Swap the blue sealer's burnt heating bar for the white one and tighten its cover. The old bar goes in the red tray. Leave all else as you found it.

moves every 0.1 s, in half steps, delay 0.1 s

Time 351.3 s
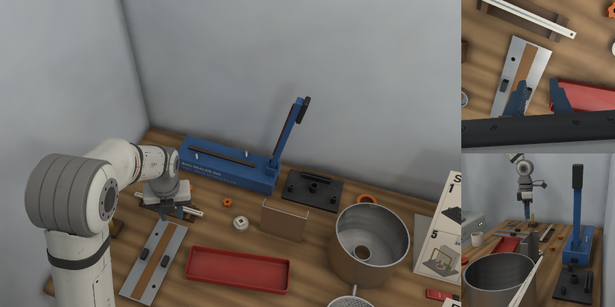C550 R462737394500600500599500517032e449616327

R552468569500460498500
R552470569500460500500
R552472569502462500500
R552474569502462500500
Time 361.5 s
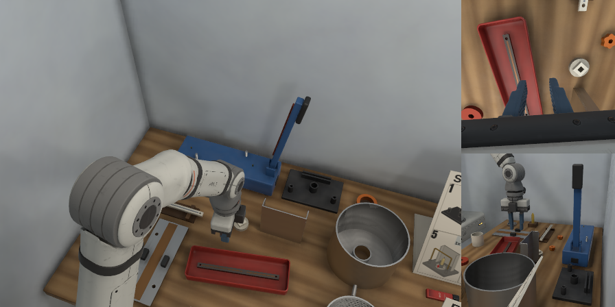C550 R492739383501600500526500597032e460616324

R421468580500508502500
R420470580500508500500
R422472578502506500500
R429476571502506502500
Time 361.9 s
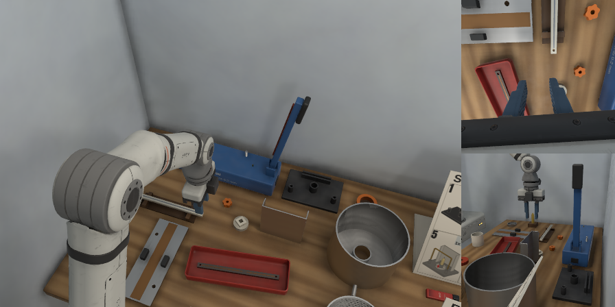C550 R475732400501600500531500595032e453617329

R438480561500506502500
R454486547
R468492531500502500500
R486494514
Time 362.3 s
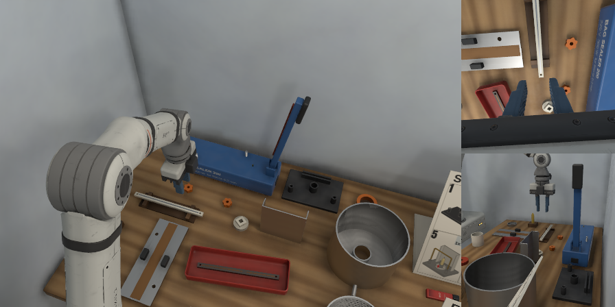C550 R465729410501600500534500594032e450619334

hold
R500500500
hold
R500502500
R498514500
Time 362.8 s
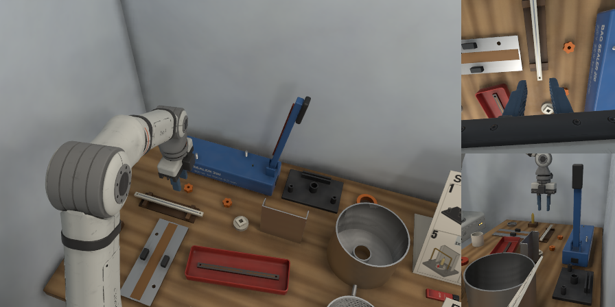C550 R464729411501600500534500594032e449620334

R496532501
R490558503
R488576504
R486592504500502500500
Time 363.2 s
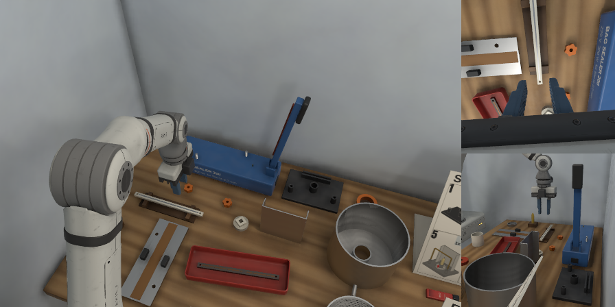C550 R463737411501600500534500594032e450623340

R486596504
R488586504
R494568501
R498548500
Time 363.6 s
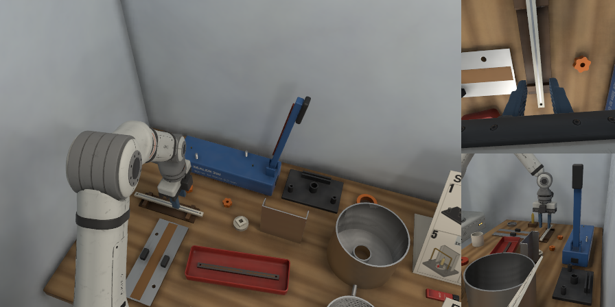C550 R461756412501600500535500594032e450630350

R500532500
R500516500
hold
hold
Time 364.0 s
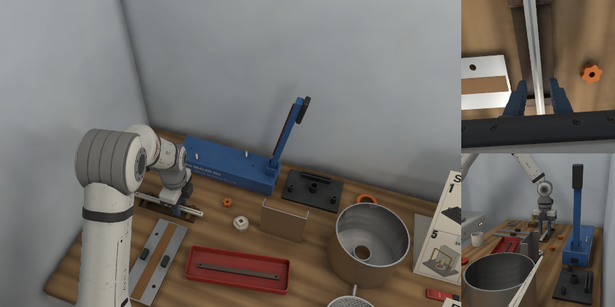C550 R461762412500600500535500594032e451633353

R500500500500500500468
hold
hold
hold
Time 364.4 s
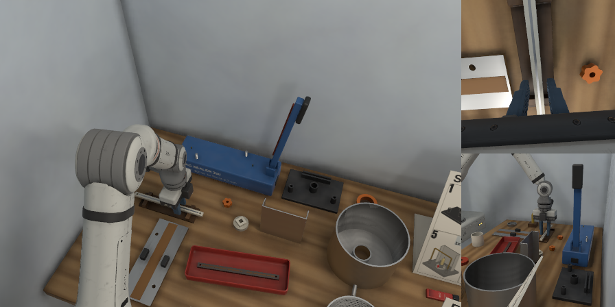C550 R461762412500600500535500594016e451633353

hold
hold
hold
hold
R500484500
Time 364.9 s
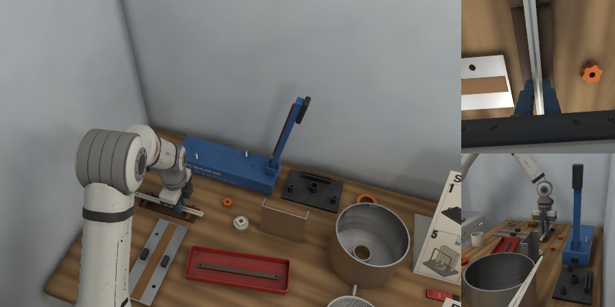C550 R461762412500600500535500594012e451633353

R502468500
R511446507
R525434519
R543430534
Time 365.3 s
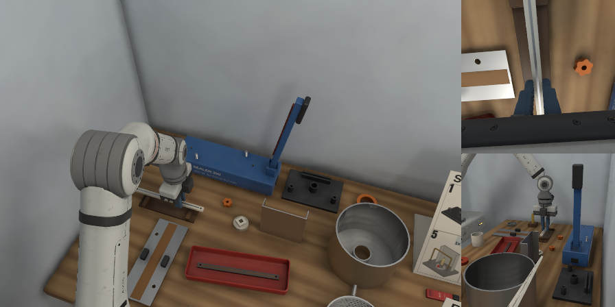C550 R463752414501600500535500594012e451629348

R559432548
R571442559500502500500
R576452564
R578464568
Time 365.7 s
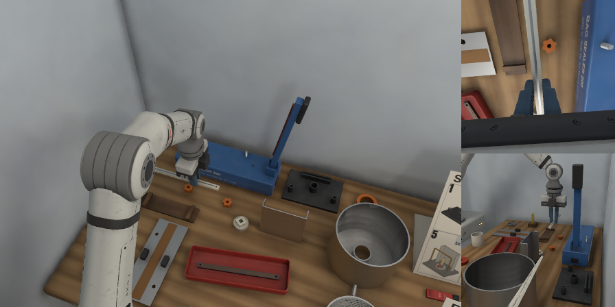C550 R477740425500600500536500593012e457631350

R579472570502502500500
R579486574
R575498574
R562516566
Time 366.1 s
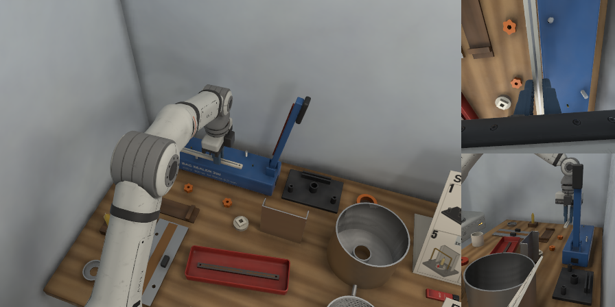C550 R493736440500600500537500593012e465642359

R546528554
R525534533
R510530513
R500518500
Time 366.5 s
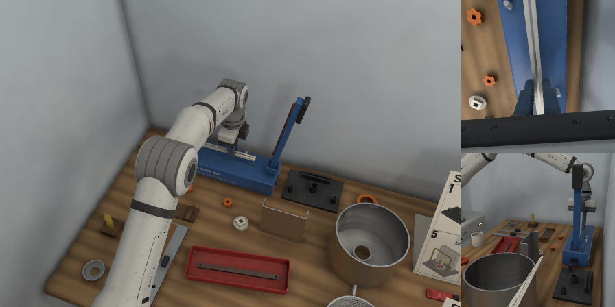C550 R500743448500600500537500593012e469652365

R500506498
hold
hold
R500510500
R500522500
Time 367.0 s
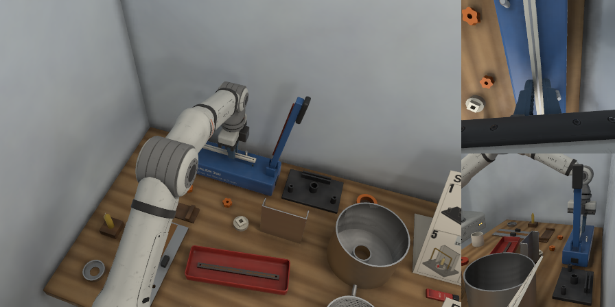C550 R500744447501600501537499593012e469653366

R500526500
R500520500
R500516498
R500516498
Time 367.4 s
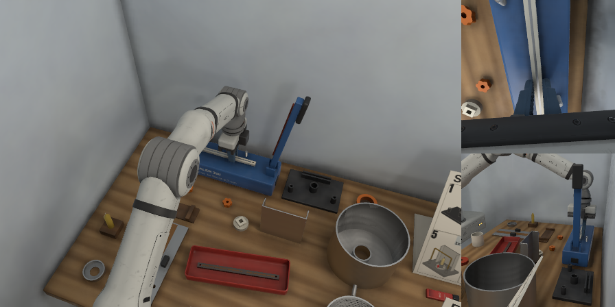C550 R500749448500600501537499593012e470655367

R500510500
hold
hold
R500502500500500500518
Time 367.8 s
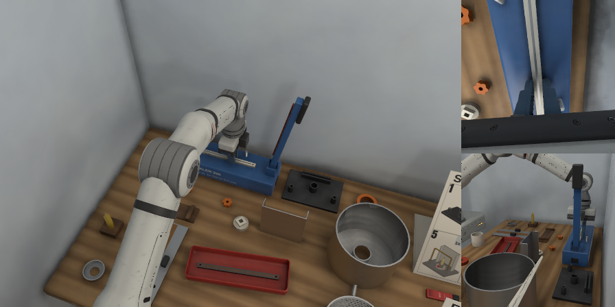C550 R500750447500600501537499593012e470655367

hold
hold
hold
hold
hold
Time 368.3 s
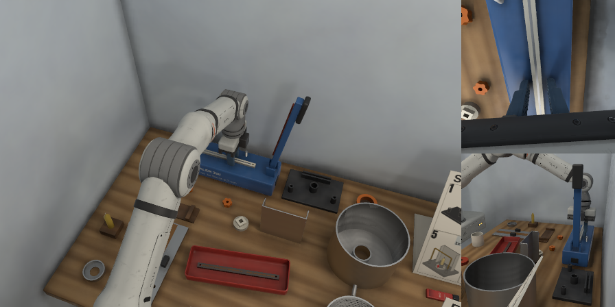C550 R500750448500600500537499593030e470655367

hold
hold
R498484500500500500540
R498468498500504500540
R492448489500518500540
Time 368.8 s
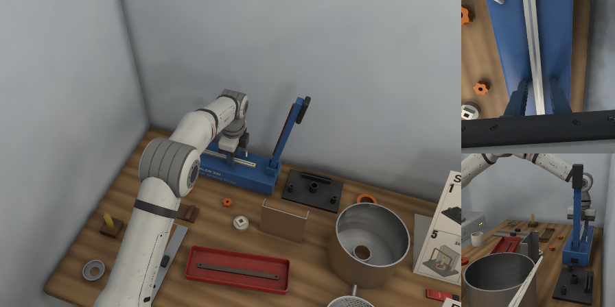C550 R500748448500600500537499593037e469654366

R484438476500534500540
R467438454500548500540
R452450432500556500533
R439470416500558500500
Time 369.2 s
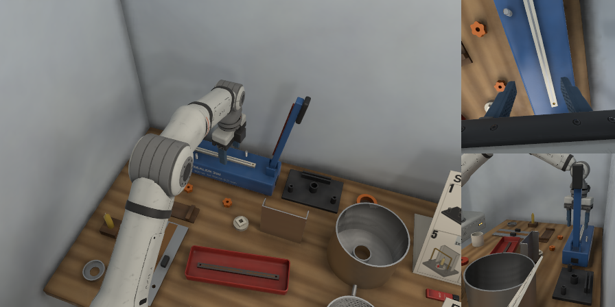C550 R495737441501600501560499580073e465641357

R437486410500558500500
R437500410498558502500
R437506412498560502500
R435512412498560500500
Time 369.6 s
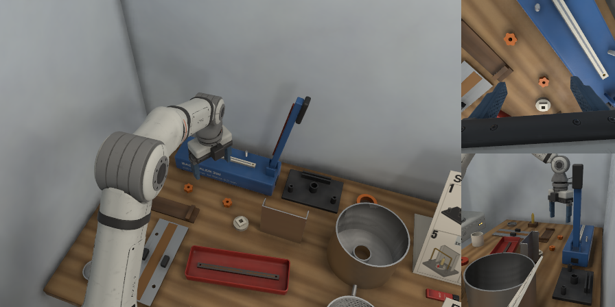C550 R482735423500600501588499548092e457627344

R437516410500560500500
R437520410500558500500
R439524412498558502500
R437526414498560502500
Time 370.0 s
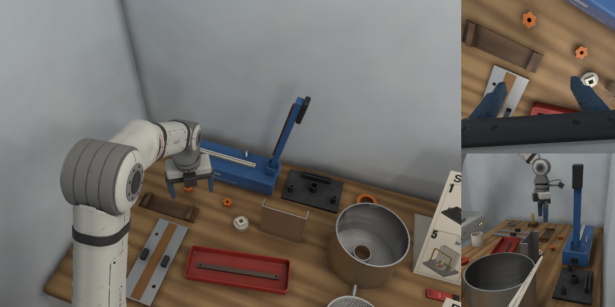C550 R468738404501600501600499507092e451619333

R439528414498558500500
R439528414500548500500
R441530415500536500500
R447528425500520502500
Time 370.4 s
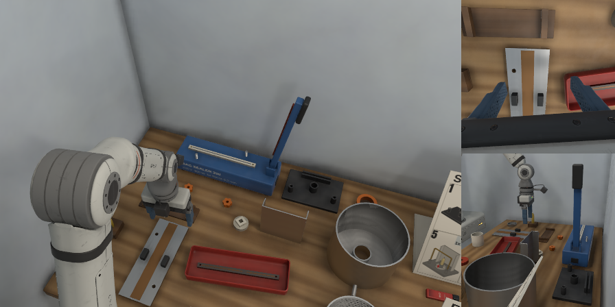C550 R455744387501600501595500469092e445615325

R454526436
R467520454
R479514469498500500500
R490506485
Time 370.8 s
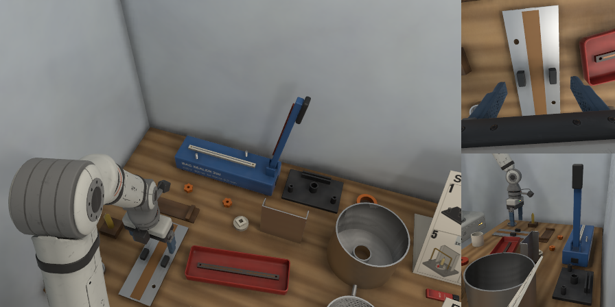C550 R447750375500600501593500464092e443614322

hold
R500500500
hold
R500502500
R500516500
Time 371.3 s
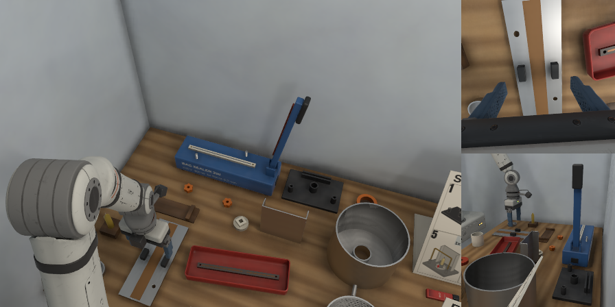C550 R446750374500600500593500464092e443614323

R500532500
R500548500
R500556500
R500550498
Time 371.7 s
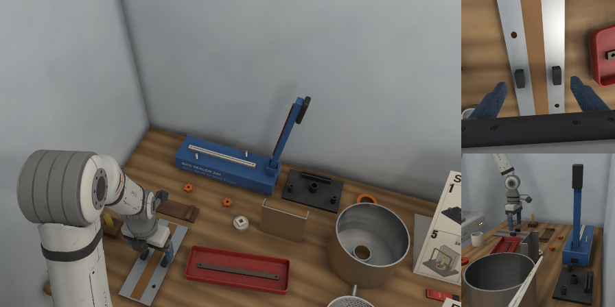C550 R446759374500600500593500464092e443618332

R500536500
R500516500
R500504500
hold
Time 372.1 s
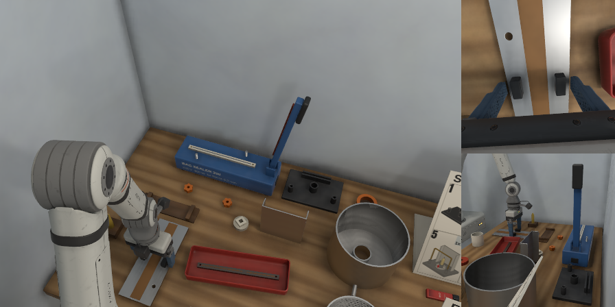C550 R446764374500600500593500464092e443620336

R500500500500500500460
R500500500500500500460
R500500500500500500460
R500500500500500500460
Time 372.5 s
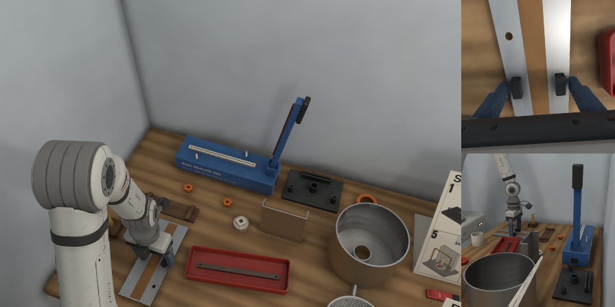C550 R446764374500600500593500464078e443620336

R500500500500500500460
R500500500500500500490
R500500500500500500490
R500500500500500500490
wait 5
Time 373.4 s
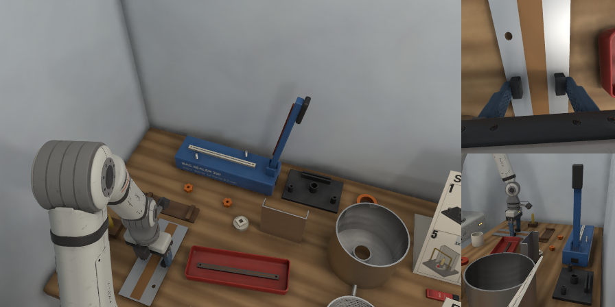C550 R446764374500600500593500464076e443620336

hold
R500484500
R500464500500496500500
R502438502502484500500
R503420504500472500500
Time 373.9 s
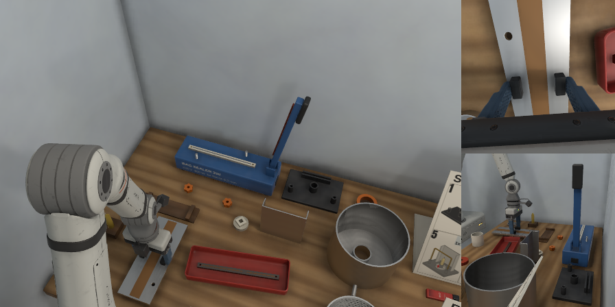C550 R446758374500600500595500469076e443617330

R506410511500466500500
R511410523500462500500
R524422541500460500500
R535440560500462500500
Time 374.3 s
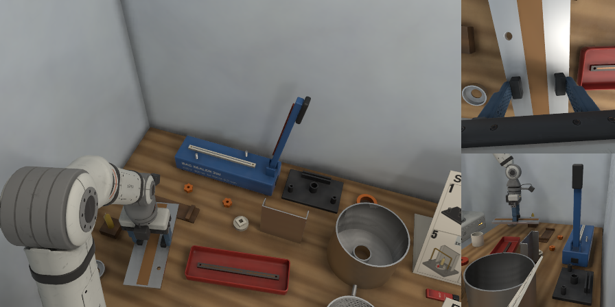C550 R449740378500600500600500495076e443612317

R543466577500462500500
R546484584500462500500
R549496586500460500500
R549498586502460500500
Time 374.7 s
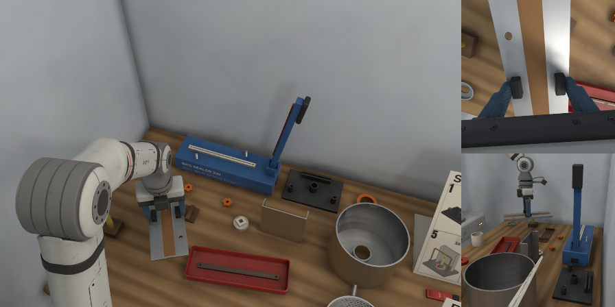C550 R458735395500600500597500523076e447615326

R548498584502462498500
R546498584502462498500
R549496586502462500500
R549494586500462500500
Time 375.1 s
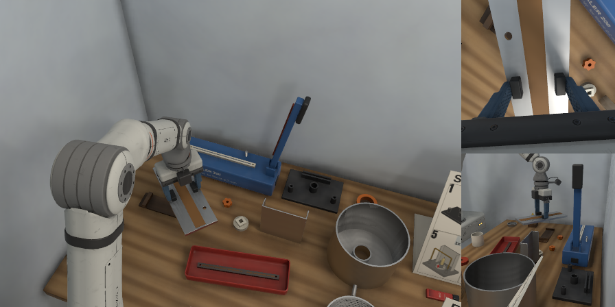C550 R469735412500600500587500550076e452622338

R548492584500462500500
R546490584502460500500
R548488584502460500500
R548488584502462500500
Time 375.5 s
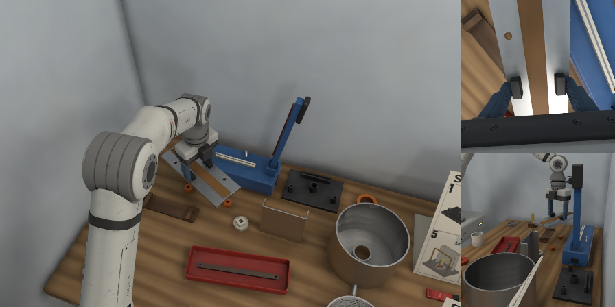C550 R479733430500600500569500573076e457632350

R548492584502462500500
R548496582502462500500
R543512573500464500500
R533530558500468500500
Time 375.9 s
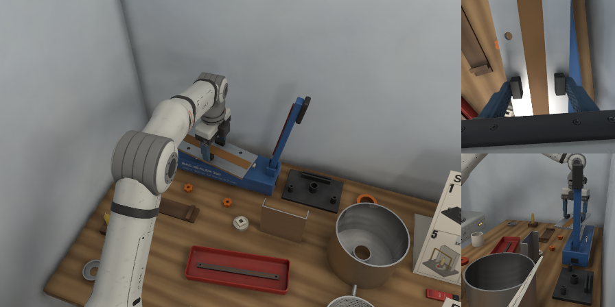C550 R489733447500600500546500589076e463646362

R517538532502478500500
R506532511502490500500
R500516500
hold
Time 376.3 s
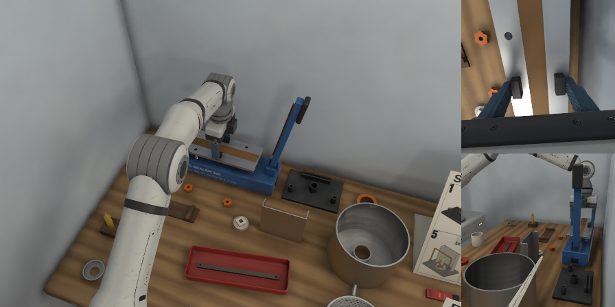C550 R491740451500600500537500593076e465652367

hold
hold
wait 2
R500506498500498500500
R500514498
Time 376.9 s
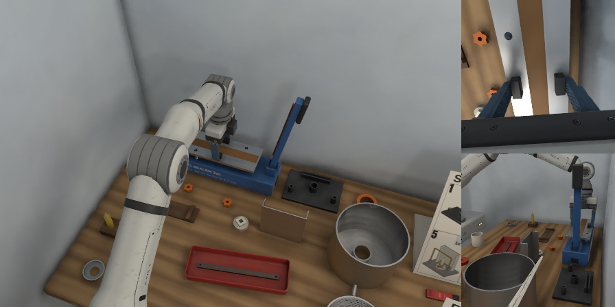C550 R491740451500600500537500593076e465652367

R500520500
R500522500
R500522498
R500520498
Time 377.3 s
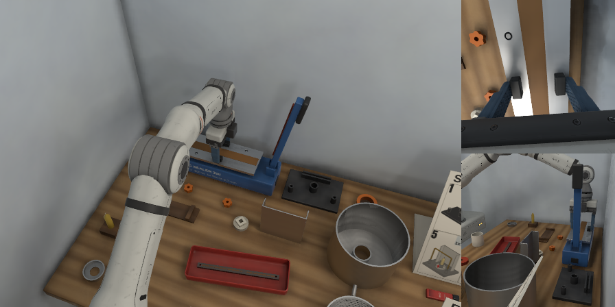C550 R491745451500600500536500593076e465654368

R500510500
R500502500
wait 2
R500502498500500500516
hold
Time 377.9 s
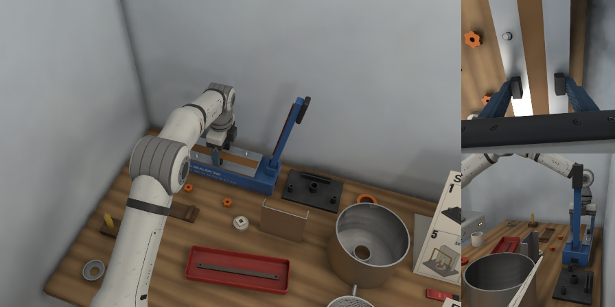C550 R491747451500600500537500593076e465655368

hold
R500500500
hold
hold
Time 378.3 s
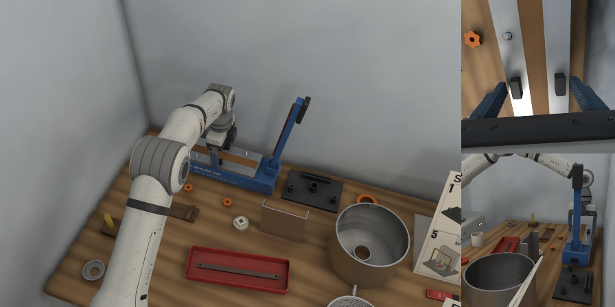C550 R491748451500600500537500593092e465655368

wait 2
R500486500
R500470498500502500460
R500454486500514500460
R504448469500530500460
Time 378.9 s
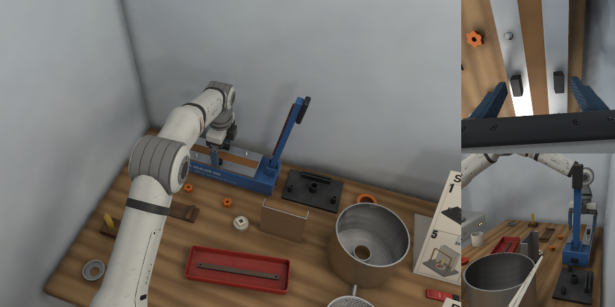C550 R491744450500600500538500593092e465652366

R508458440500546500460
R510474414500556500463
R512490397500562500500
R513502395500564500500
